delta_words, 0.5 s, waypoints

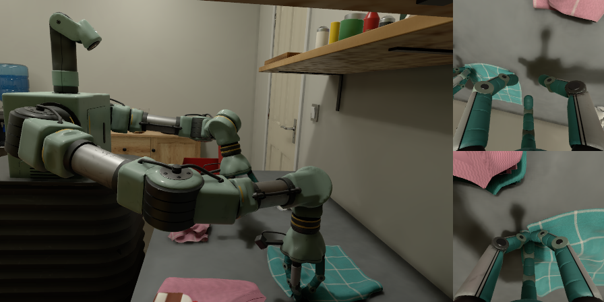R 176 428 598, 1 100 1, 50 -1 87, 1, tips 0 -5 147, 8 7 147, -8 7 146. L 64 331 855, 27 95 -16, -59 29 75, 40, tips 0 28 147, 24 -14 147, -24 -14 146. Base. Camera 443, 1 20 98, 100 -4 0

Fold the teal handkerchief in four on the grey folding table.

R down 4 near 2 tipaway 0 open 9t500517490i479485485m519487486 L right 47 down 40 near 49 tipnear 5 ccw 7 tipright 4i500500500m500500500 B500500500
